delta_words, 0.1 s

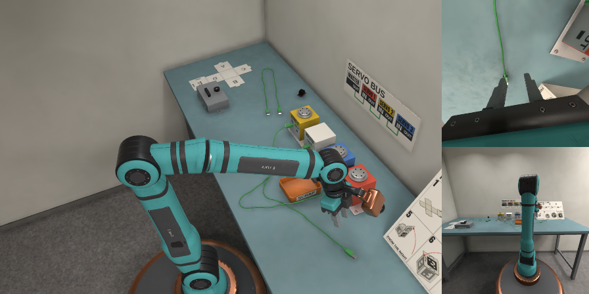R 260 1106 772, 19 97 -16, 66 0 75, 36. Base. Camera 2000, -8 69 72, 99 12 0

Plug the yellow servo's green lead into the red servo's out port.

R right 14 down 23 near 56 cw 9
